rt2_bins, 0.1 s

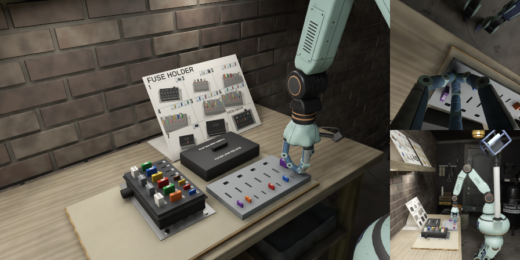R 346 -43 49, 0 0 -100, -9 100 0, 0, tips 0 -10 145, 5 5 144, -5 5 144. Base. Camera -175 546 555, 80 -41 -44, -48 -87 -6

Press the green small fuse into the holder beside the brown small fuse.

0 128 128 129 128 128 128 197 128 128 128 128 128 128 128 128 128 128 128 128
